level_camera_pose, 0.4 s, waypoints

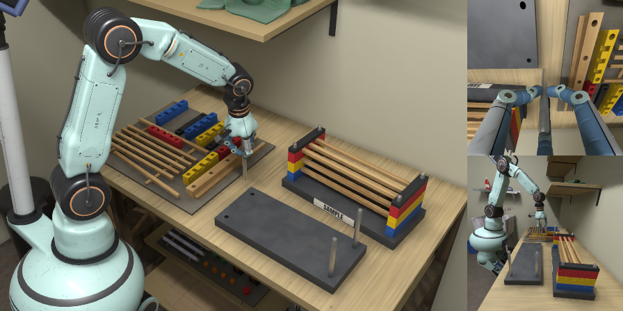R -6 874 1138, 6 99 9, -34 -7 94, 8, tips 0 -13 146, 9 6 145, -10 5 145. Base. Camera 1033, -2 61 79, 100 4 0
R499719534506599509466493594008t500500500i500500500m500500500 B500500500

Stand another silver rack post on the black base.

R504721524505600508458495590000t500505497i493495496m506496497
